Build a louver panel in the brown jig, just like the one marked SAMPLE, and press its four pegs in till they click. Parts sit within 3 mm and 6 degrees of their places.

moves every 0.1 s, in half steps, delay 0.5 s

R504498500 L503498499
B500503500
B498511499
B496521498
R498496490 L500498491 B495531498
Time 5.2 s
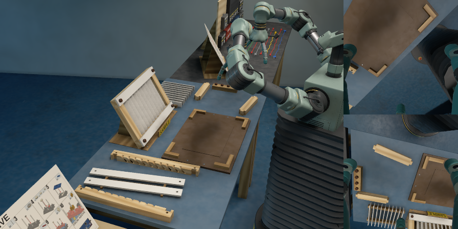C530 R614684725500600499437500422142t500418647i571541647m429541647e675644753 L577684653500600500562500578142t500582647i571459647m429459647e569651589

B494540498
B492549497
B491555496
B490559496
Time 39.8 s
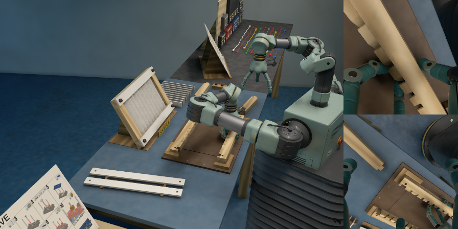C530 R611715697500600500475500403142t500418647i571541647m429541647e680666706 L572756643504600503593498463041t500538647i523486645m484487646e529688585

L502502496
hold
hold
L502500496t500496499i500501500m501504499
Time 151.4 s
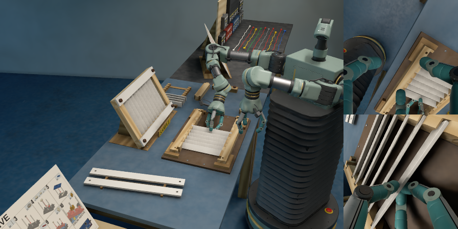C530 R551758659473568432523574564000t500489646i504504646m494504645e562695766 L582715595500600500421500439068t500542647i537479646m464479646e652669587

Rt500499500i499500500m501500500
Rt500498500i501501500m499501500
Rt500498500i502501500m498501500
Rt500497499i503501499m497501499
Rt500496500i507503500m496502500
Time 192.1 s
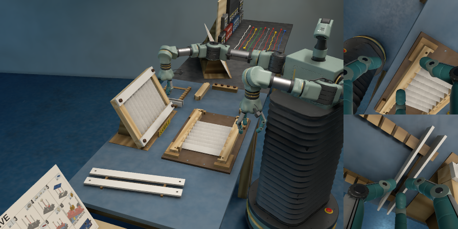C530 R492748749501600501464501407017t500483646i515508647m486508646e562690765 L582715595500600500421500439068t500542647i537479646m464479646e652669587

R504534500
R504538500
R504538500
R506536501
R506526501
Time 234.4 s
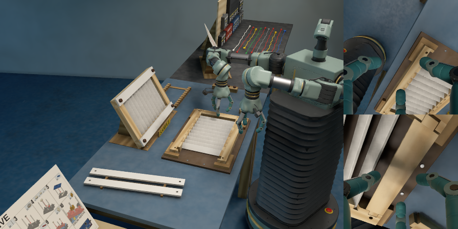C530 R567751700502600498537501593063t500456646i532519646m467519646e564700770 L582715595500600500421500439068t500542647i537479646m464479646e652668588

hold
hold
B504504498
B511510494
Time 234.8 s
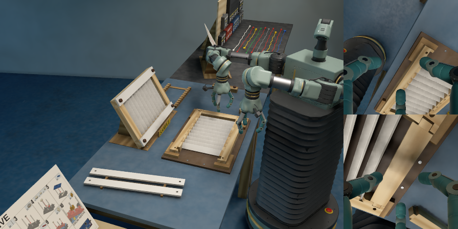C530 R567746700502600498537501593063t500460646i534520646m466520646e563697770 L582715595500600500421500439068t500542647i537479646m464479646e652668588

B520516490
R501498492 B527522486
B534529482
B540534478
B545537476
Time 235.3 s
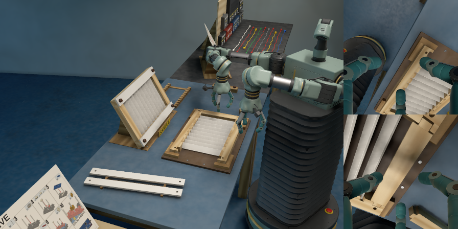C530 R567745699502600498538501593063t500460646i534520646m466520646e564697768 L582714594499600500420499440068t500542647i537479646m464479646e651668585

B548540474
B551542473
B553543472
B552543472
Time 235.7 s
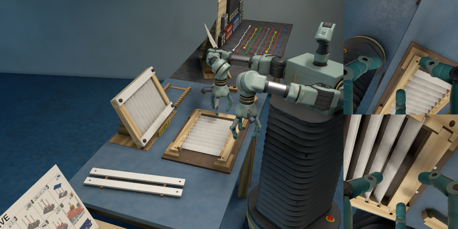C530 R564746688502600498542501591063t500460646i534520646m466520646e564697759 L574715583500600500418500443068t500542647i537479646m464479646e645669575

B550542473
B548539475
B544536477
B538532479
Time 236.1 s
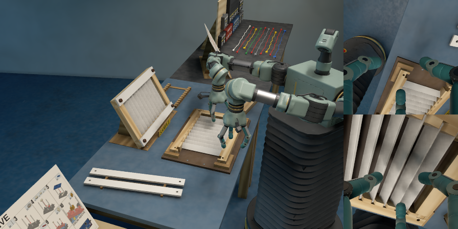C530 R557745669502600498550501587063t500460646i534520646m466520646e563697739 L558715563500600500413500451068t500542647i537479646m464479646e626668546

B532527482
B525521486
B517514491
B509507495
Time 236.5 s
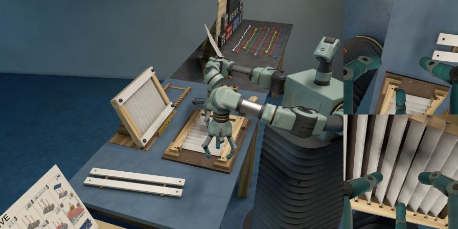C530 R551745654502600498556500583063t500460646i534520646m466520646e562697726 L544715548500600500410500457068t500542647i537479646m464479646e613668530

B504504498
B506508496
B512515492
B518524487
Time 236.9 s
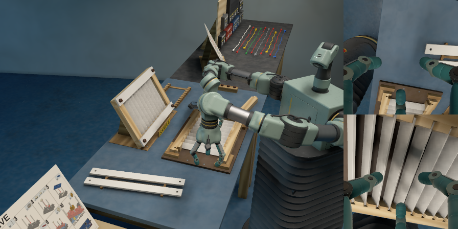C530 R545746644502600498560500580063t500460646i534520646m466520646e561697713 L533715538500600501408500462068t500542647i537479646m464479646e599668514

B524532484
B530538481
B535543477
L503496503 B538547474
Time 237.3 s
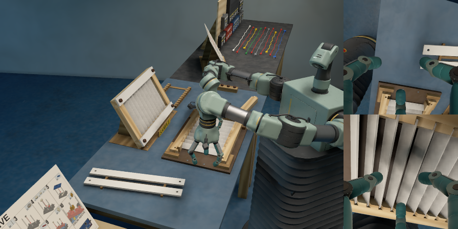C530 R545745643501600497561501579063t500460646i534520646m466520646e560697710 L531714538499600500407499464068t500542647i537479646m464479646e596668510

B540550473
B542552473
B543553472
B542552472
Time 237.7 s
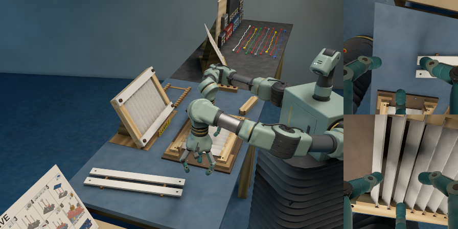C530 R542745630502600498565500576063t500460646i534520646m466520646e560697699 L523715525500600500405500468068t500542647i537479646m464479646e589669499

B540550474
B537546476
B533542478
B528536481
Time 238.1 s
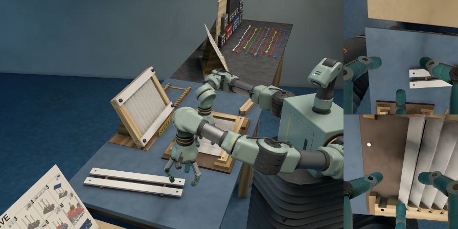C530 R536745611501600498572501570063t500460646i534520646m466520646e561697676 L508715508500600500403500477068t500542647i537479646m464479646e569668474

B523529484
B517522489
B511514493
hold
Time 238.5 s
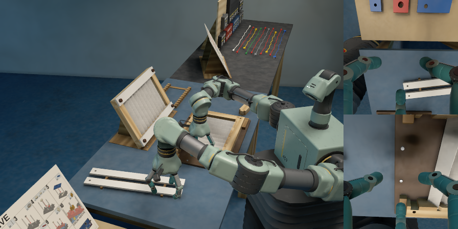C530 R530746594501600498577500564063t500460646i534520646m466520646e560697658 L494715495500600500401500484068t500542647i537479646m464479646e552668456

hold
hold
R516498523500506500500t500498500i502501500m498501500 B500500500
R527500543500512500500
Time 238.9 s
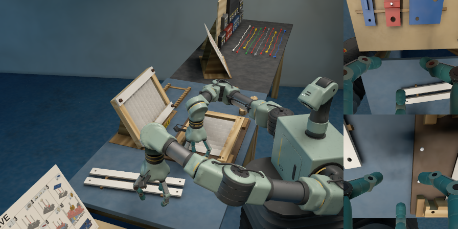C530 R526745587501600498579500561063t500460646i534520646m466520646e559697650 L487715488500600501401500488068t500542647i537479646m464479646e544668448

R545500570500518500500
R559500594500522500500
R569500612502526501500
R573500620502528501500
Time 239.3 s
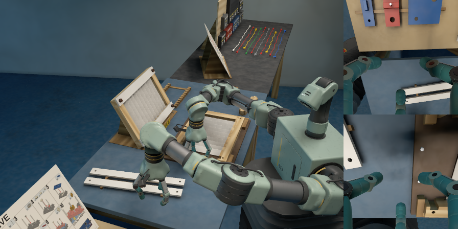C530 R527746588501600497579501561064t500459646i534520646m466520646e560697650 L487714490500600500401500488068t500542647i537479646m464479646e543668448

R575500621502530501500
R575500621501530498500
R575500621501530498500
R574500623501530498500e653486516
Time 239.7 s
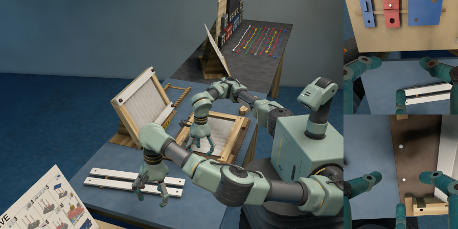C530 R533746599501600497585501553067t500458646i536521646m465521646e570697656 L486715489500600500401500488068t500542647i537479646m464479646e543668448

R576500624502530501500
R576500624502530501500
R576502624502530501500
R576502624503530499500
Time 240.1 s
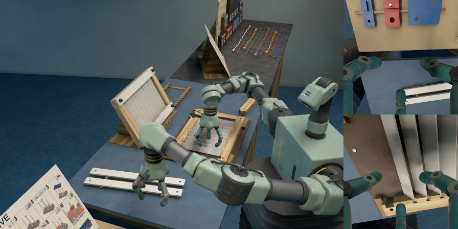C530 R545746618500600498592501539067t500458646i536521646m464521646e595694664 L487715489500600500401500488068t500542647i537479646m464479646e543668448

R576500624503530499500e602484478
R576500624502530501500e592488475
R576500624502530501500e581490475
R576500624502530501500e570492476
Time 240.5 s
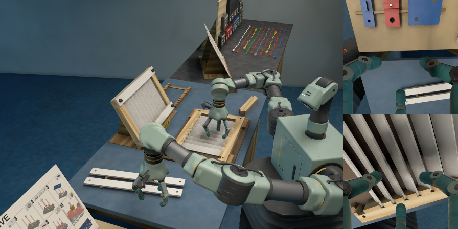C530 R557747638500600498597501524067t500458646i536521646m464521646e619692665 L487715489500600500401500488068t500542647i537479646m464479646e543668448

R575500626502530501500e555492479
R575500626503530499500e540492483
R576500624503530499500e530494487
R576500624503530499500
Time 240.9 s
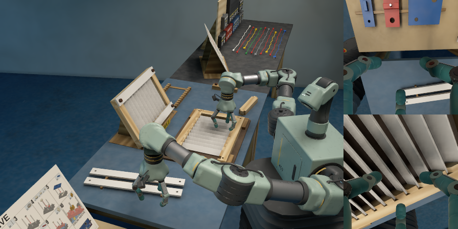C530 R570748660500600498600500505067t500458646i536521646m464521646e641689660 L487715489500600500401500488068t500542647i537479646m464479646e543668448

R576502624503532499500
R576502624503530499500
R576500624503530499500
R576500624503530499500e475500511
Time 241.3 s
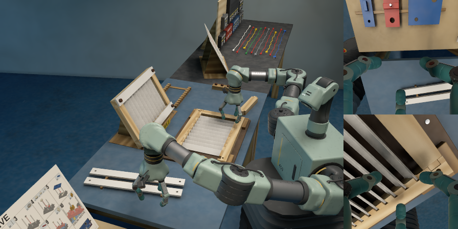C530 R582748679499600498599500489067t500458646i536521646m464521646e649688657 L487715489500600500401500488068t500542647i537479646m464479646e543669448

R574500625503530499500e462506516
R574500623502530501500e448508523
R571500617503528499500e437510524
R566500608503526499500
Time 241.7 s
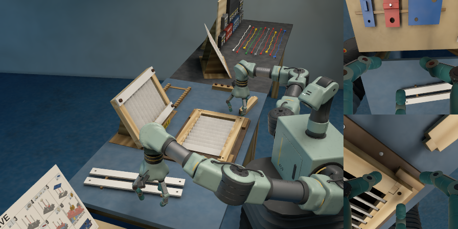C530 R593749697500600499597500474067t500458646i536521646m464521646e651687656 L487715489500600500401500488068t500542647i537479646m464479646e543668448

R555498592503522499500
R545498575503518499500
R531498549503512499500
hold
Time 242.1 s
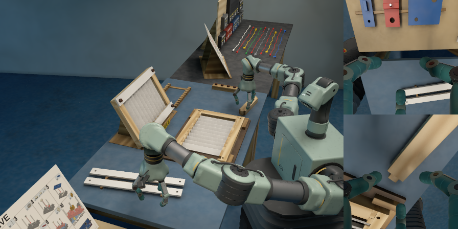C530 R604749716500600499591500459067t500458646i536521646m464521646e646687658 L487715489500600500401500488068t500542647i537479646m464479646e543669448

hold
R504496500
hold
hold
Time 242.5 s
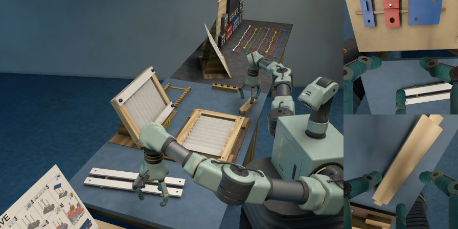C530 R613750731500600499585500448067t500458646i536521646m464521646e634688663 L487715489500600500401500488068t500542647i537479646m464479646e543668448

R501512498
R503526499
R503538497
R503542497
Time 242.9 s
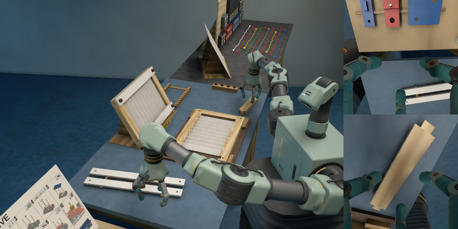C530 R615750733500600500585500447067t500458646i536521646m464521646e629689664 L487715489500600500401500488068t500542647i537479646m464479646e543668448

R503542497
R503540497
R502528496
hold
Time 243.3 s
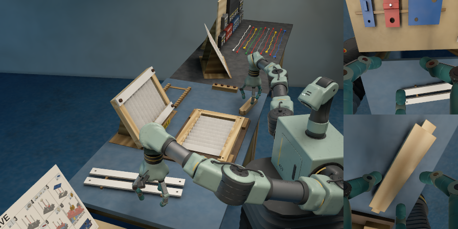C530 R615753733500600500584500447067t500458646i536521646m464521646e629691664 L487715489500600500401500488068t500542647i537479646m464479646e543668448

hold
Rt500504500i497498500m503498500
Rt500505500i496498500
hold
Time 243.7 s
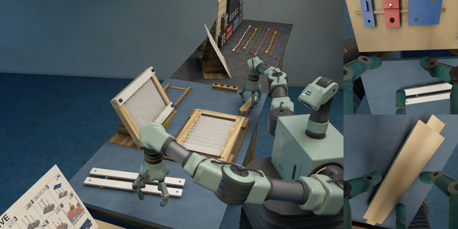C530 R615759733500600500585500447067t500458646i536521646m464521646e630694664 L487715489500600500401500488068t500542647i537479646m464479646e543668448

Rt500505500i496498500m504498500
Rt500505500i496498500
Rt500499500i496498500m503498500
Rt500498500i497498500m503498500
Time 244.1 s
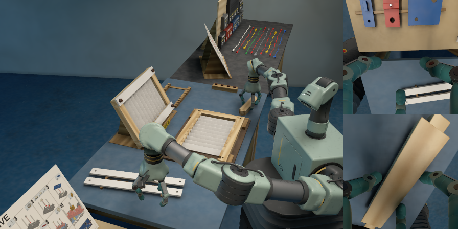C530 R615761733500600500585500447064t500459646i535520646m465520646e630695664 L487715489500600500401500488068t500542647i537479646m464479646e543668448

Ri497497500m499500500
Ri497497500
Ri497497500
Ri496497500
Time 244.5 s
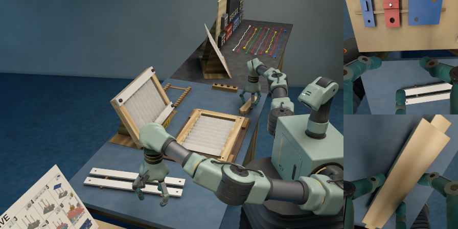C530 R615761733500600500585500447055t500463647i530518646m470518646e630696664 L487715489500600500401500488068t500542647i537479646m464479646e543668448

hold
Ri496497500
Rt500502499i498498499m501499500
Rt500506499i495496498m506497499
Rt500507499i495496498m507496499
R503494499i495496498
R503472499t500507499i495495498m504497499
R503448497i495494498m502497499
R502426496i496494498
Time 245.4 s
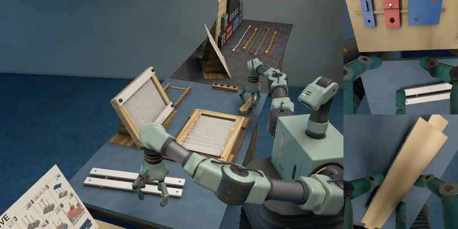C530 R615761733500600500584500447053t500461647i525515647m469518646e630695664 L487715489500600500401500488068t500542647i537479646m464479646e543668448

R501418494
R492422479500504500500
R478436460500510500500e543462486
R460458432498520499500i498493499m500497500e566476479
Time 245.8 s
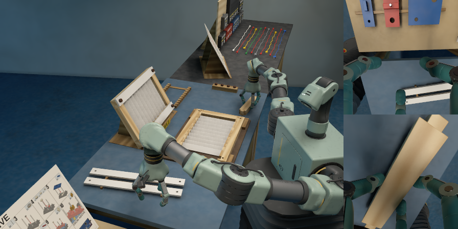C530 R615759733500600500585500447047t500463647i523515646m474516646e630694664 L487715489500600500401500488068t500542647i537479646m464479646e543668448

R447476408499528497500
R435488390497534497500
R427494378497536497500
R424496372497538497500
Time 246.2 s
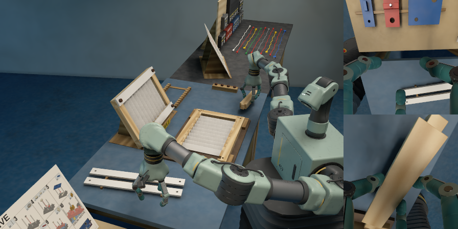C530 R615749732500600500584500446046t500463647i522515646m474516645e630688663 L487715489500600500401500488068t500542647i537479646m464479646e543668448

R422496369497540497500
R423498367497540497500e506518501
R423498367495540496500
R422498369495540498500
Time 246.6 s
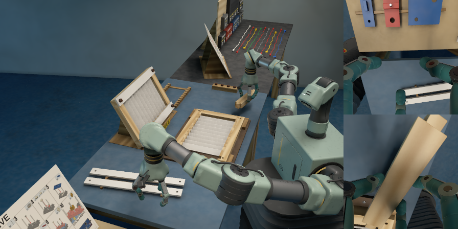C530 R607744721502600499577498436047t500463647i523514646m474516646e642684660 L487715489500600500401500488068t500542647i537479646m464479646e543668448

R422498369495540498500
R422496369495540498500i498494498m499496499
R422496369495540498500e454538519
R422496369495540498500
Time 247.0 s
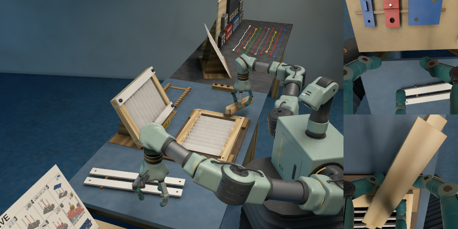C530 R594744701504600498562496421047t500463647i523514646m474516646e647684658 L487715489500600500401500488068t500542647i537479646m464479646e543668448

R424496372495540498500
R424496372495540498500
R424498372495540498500
R424498370496540498500e403536516
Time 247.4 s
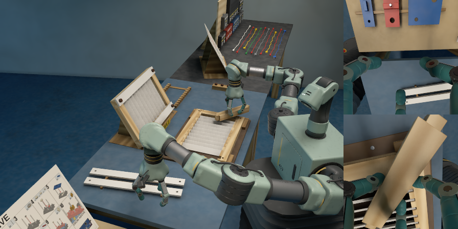C530 R579744678505600494541493409047t500463647i523514646m474515645e643690660 L487715489500600500401500488068t500542647i537479646m464479646e543668448

R424496372496540500500
R424496372496540500500
R424496372494540499500
R424496370494540499500
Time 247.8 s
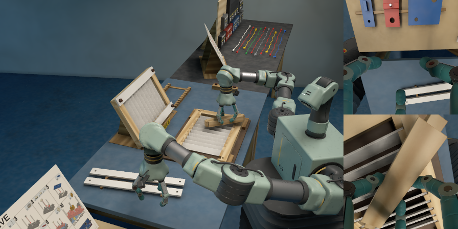C530 R566744658505599491520490403047t500463647i522514646m473515645e632695664 L487715489500600500401500488068t500542647i537479646m464479646e543668448

R426496371494540499500
R427496373494540499500
R433496380493538501500
R441496397495532502500
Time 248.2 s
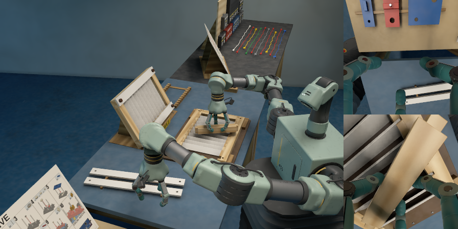C530 R554745641503599488502488401047t500463647i522514646m473515645e620699665 L487715489500600500401500488068t500542647i537479646m464479646e543668448

R454498416495526502500
R470498445497518501500
hold
hold
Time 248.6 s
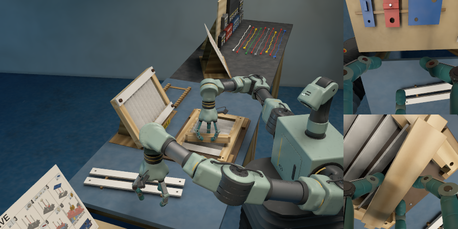C530 R541745621501599485480486403047t500463647i522514646m473515645e601698665 L487715489500600500401500488068t500542647i537479646m464479646e543668448

hold
hold
hold
R501500498
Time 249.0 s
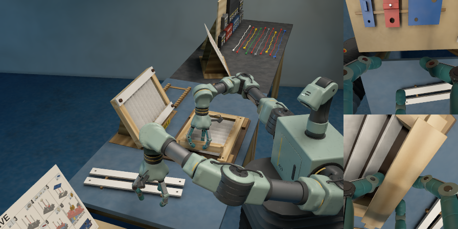C530 R532745606498599483465483408047t500463647i522514646m473515645e586694662 L486715489500600500401500488068t500542647i537479646m464479646e543668448

R499506497
R499510497
R498512499503502499500
R498514499
R498514499503502499500
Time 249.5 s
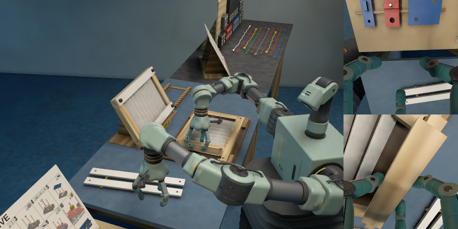C530 R532745606498598483464483408047t500463647i522514646m473515645e585694662 L487715489500600500401500488068t500542647i537479646m464479646e543668448

R496510498
R496504500502500501500
R498502499502500505500
R501504498503500508500
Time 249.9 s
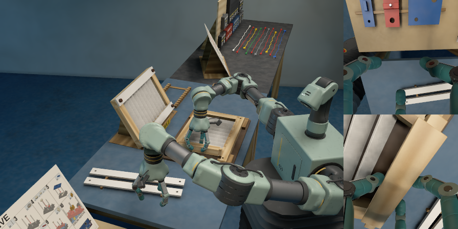C530 R531747606498599483464484408047t500463647i522514646m473515645e585694662 L487715489500600500401500488068t500542647i537479646m464479646e543668448

R504502500
R505500502
R506498505
R505498504502500501500
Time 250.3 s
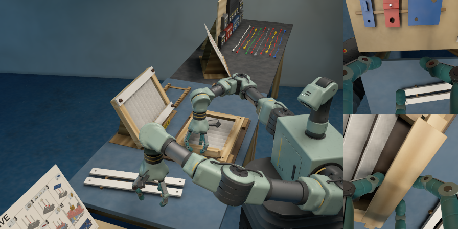C530 R530749606498599484463485408047t500463647i522514646m473515645e584695662 L487715489500600500401500488068t500542647i537479646m464479646e543668448

R504502502510500498500
R502504495520500494500
R500508491526500492500
R499512488528500491500
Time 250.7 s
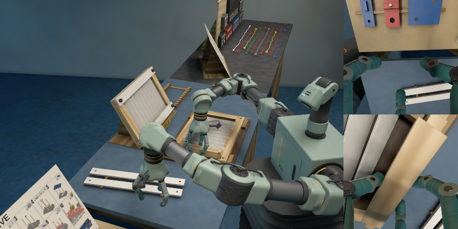C530 R530750606495599485463484408047t500463647i522514646m473515645e585695662 L487715489500600500401500488068t500542647i537479646m464479646e543668448

R499508493520500494500
hold
R501498498505500498500
hold
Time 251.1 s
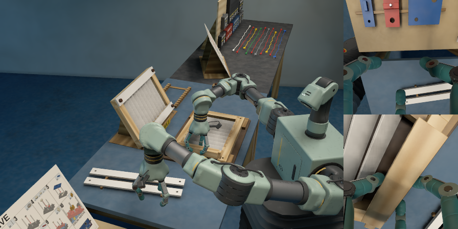C530 R530751606497600493463492407047t500463647i522514646m473515645e581694661 L487715489500600500401500488068t500542647i537479646m464479646e543668448

R503498499
hold
hold
R503502499
